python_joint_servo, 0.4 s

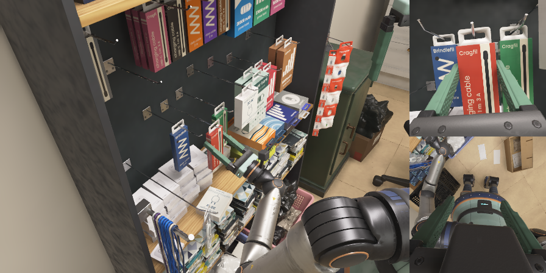R joints 162 -6 -113 58 -15 108 -119, 281 48 604, 0 0 -100, 0 -100 0, 80. L joints 8 25 -25 100 -83 -70 -89, 517 381 277, 67 66 35, 70 -71 0, 59. Torso joints 373. Camera -234 461 930, 76 -5 -65, -11 -99 -5
right.servo_j([2.825, -0.110, -1.980, 1.009, -0.260, 1.892, -2.076])
right.gripper.move(0.080)
left.servo_j([0.142, 0.439, -0.430, 1.741, -1.452, -1.227, -1.554])
left.gripper.move(0.059)
torso.move(0.373)

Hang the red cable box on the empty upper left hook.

left.servo_j([0.107, 0.427, -0.443, 1.805, -1.470, -1.254, -1.593])
left.gripper.move(0.056)
